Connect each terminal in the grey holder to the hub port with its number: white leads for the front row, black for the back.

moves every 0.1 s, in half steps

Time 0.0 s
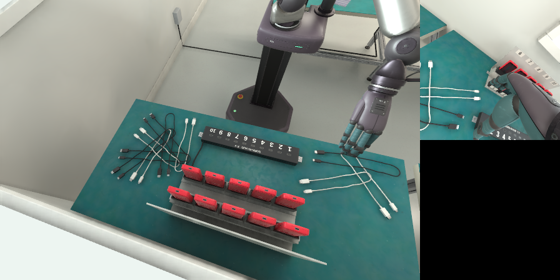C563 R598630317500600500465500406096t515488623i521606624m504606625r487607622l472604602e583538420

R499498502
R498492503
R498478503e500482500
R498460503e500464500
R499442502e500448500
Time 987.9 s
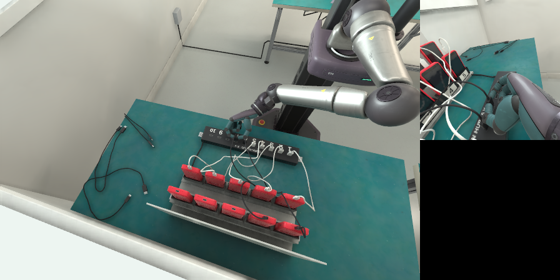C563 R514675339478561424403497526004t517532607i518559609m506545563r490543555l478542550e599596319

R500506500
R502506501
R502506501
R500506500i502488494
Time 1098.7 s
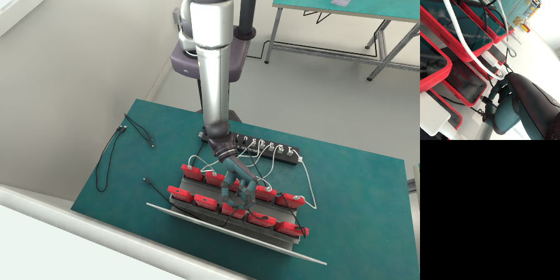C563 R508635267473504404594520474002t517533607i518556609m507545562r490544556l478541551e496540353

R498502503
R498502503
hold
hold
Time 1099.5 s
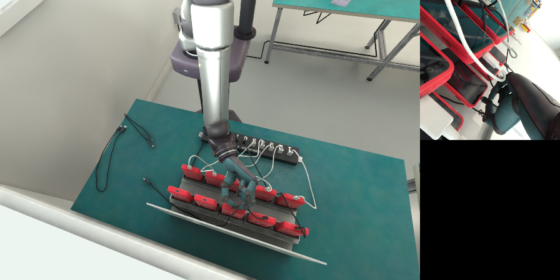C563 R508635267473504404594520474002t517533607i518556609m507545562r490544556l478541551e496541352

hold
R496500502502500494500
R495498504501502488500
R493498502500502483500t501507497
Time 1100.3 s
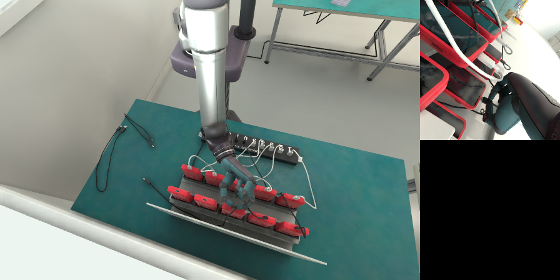C563 R507635267473509404596507474002t517534607i518556609m507545562r490544556l478541551e493542351

R493502502500498483500t502513493i503487492
R496504502501500488500
R496502502t503513493
Rt503512494i502488492
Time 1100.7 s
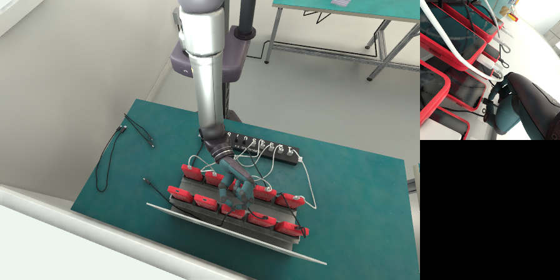C563 R507636267474511404597501474002t515534607i518556609m507545562r490544556l478541551e491543350

hold
hold
Rt503512493i500487492
Rt503513493
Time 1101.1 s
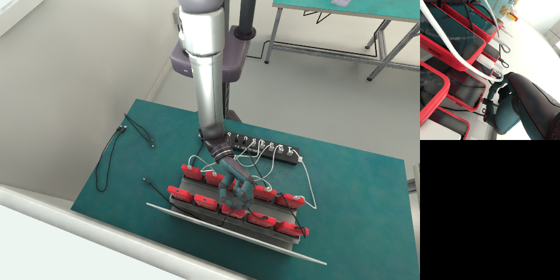C563 R507636267474511404597501474002t516534607i519556609m507545562r490544556l478541551e491543350

Rt503511494i500488493
hold
hold
R499496502
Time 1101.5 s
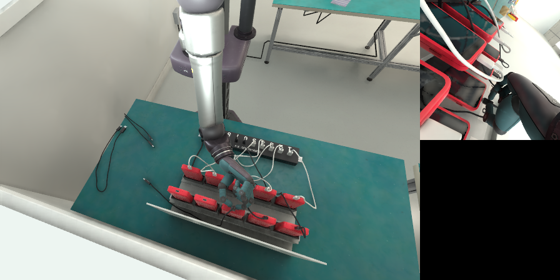C563 R507636267474511404597501474002t516534607i519556609m507545562r490544556l478541551e491543350

R499494502
R500492503498500506500
R502492504495502514500
R504494505497502520500
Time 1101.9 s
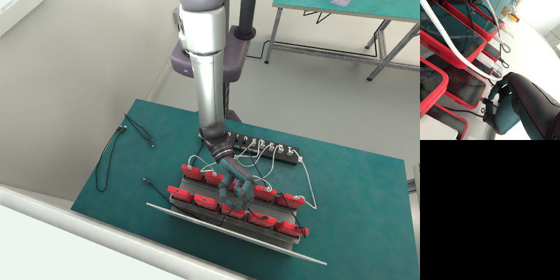C563 R507635267473509404596504474002t516534607i519556609m507545562r490544556l478541551e492542350

R505496504498500523500
R503496502501500526500
R503498502501500526500
R503498502500500520500
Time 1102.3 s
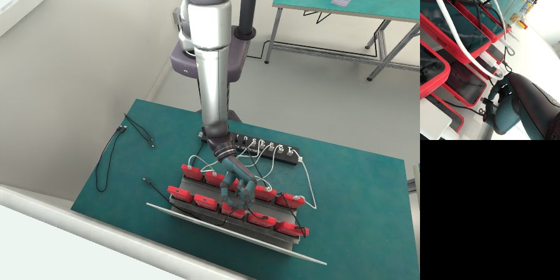C563 R508635267472505404595517474002t516534607i519556609m507545562r490544556l478541551e495541352

hold
hold
hold
hold
R498500506505498494500t503514492i503486491
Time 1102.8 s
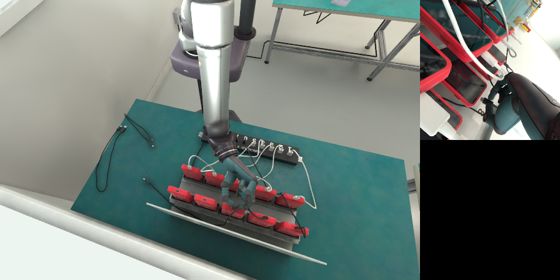C563 R508635267472504404594520474002t516534607i519556609m507545562r490544556l478541551e496540353

R497502510506498489500t503516491i503485490
R497502510506498489500
hold
hold
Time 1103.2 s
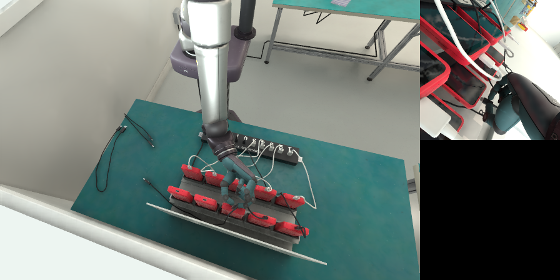C563 R508635268473508404595517475002t517534607i519556609m507545562r490544556l478541551e495540353

hold
hold
R498498503500496497500
R496498502500494497500
hold
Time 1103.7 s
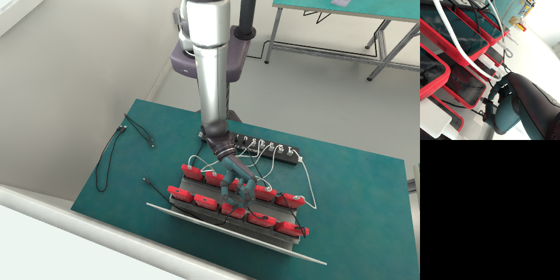C563 R508636268475509404596516476002t517534607i519556609m507545562r490544556l478541551e494540353

R497500500500496497500
hold
R499502502
hold
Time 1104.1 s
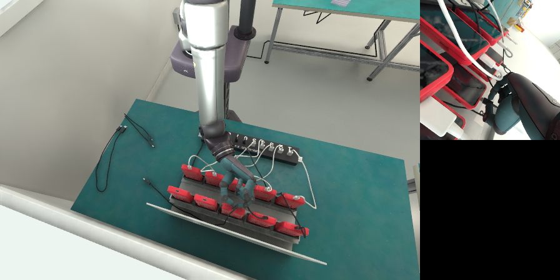C563 R508636268477509403596515478002t517534607i519556609m507545562r490544556l478541551e493540352

R498502503
hold
hold
R499500502t503517490i503484489
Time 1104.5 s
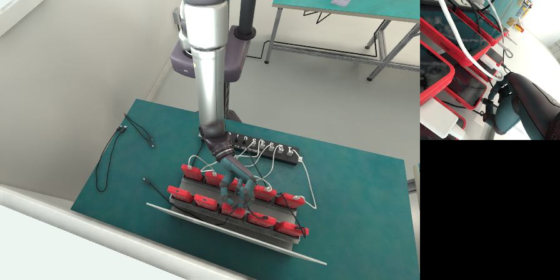C563 R508636268477509403596514478002t516534607i519556609m507545562r490544556l478541551e493541352

Rt504519489i504482488
hold
hold
R499500502498500499500
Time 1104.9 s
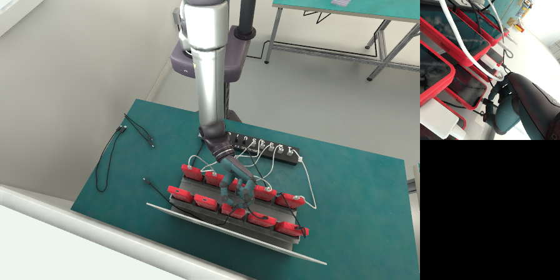C563 R508636268477509403596514478002t516533608i518556610m507545562r490544556l478541551e493541352

R499500502498500496500
R499500502498500493500
R498500503497500490500
R498500503497500490500
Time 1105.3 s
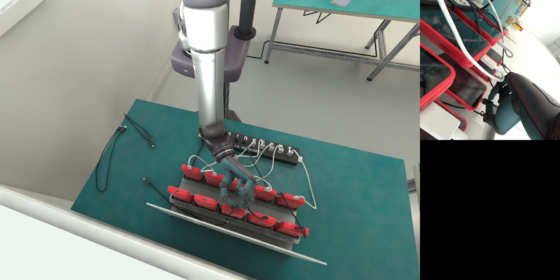C563 R508636267477509403597512478002t516533608i518556610m507545562r490544556l478541551e493541351

R498500503496500489500
R498500503496500489500
R498500503497500490500
R498500503499500492500
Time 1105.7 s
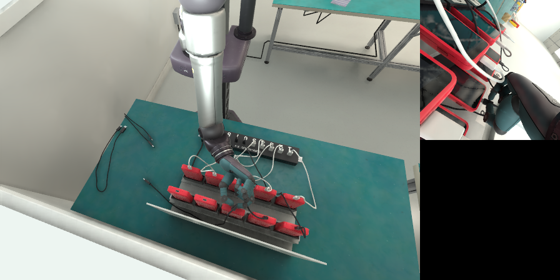C563 R508636268477508403597506478002t515533608i518556610m507545562r490544556l478541551e492543350

hold
hold
hold
hold
R499498502499500502500
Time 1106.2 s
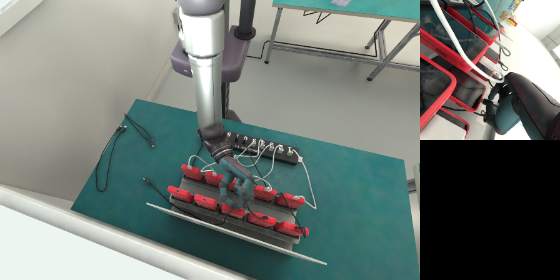C563 R508636268477508403597504478002t515533608i518556610m507545562r490544556l478541551e491543349

R499496502499500504500
R500496503503500510500
R502494501503500512500
R502494501504500515500
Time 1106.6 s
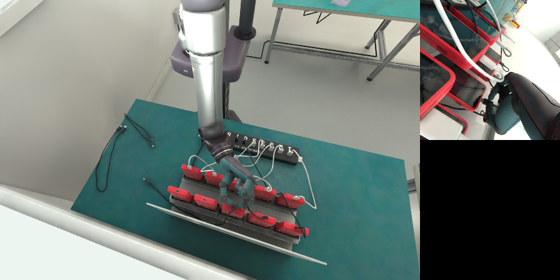C563 R508636268477508403597509478002t516533608i518556610m507545562r490544556l478541551e492542350

R500494503505500514500
hold
hold
R499498502500500503500
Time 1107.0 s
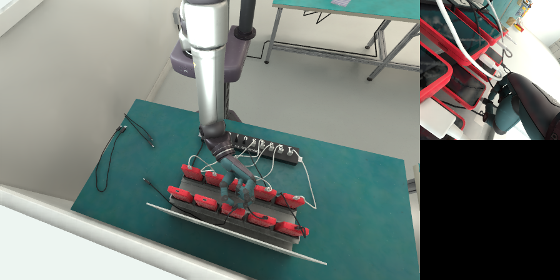C563 R508636268477509403597514478002t517533608i518556610m507545562r490544556l478541551e493540352

hold
hold
hold
hold
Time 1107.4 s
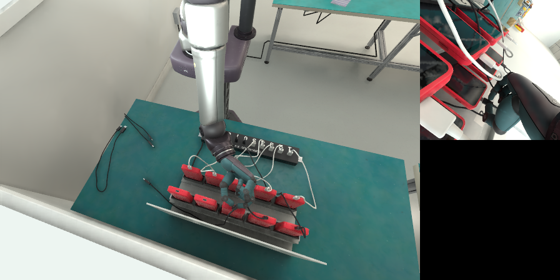C563 R508636267477509403596515478002t517533608i518555610m507545562r490544556l478541551e493540352

hold
hold
R498498506500502503500
R497498508500502507500
hold
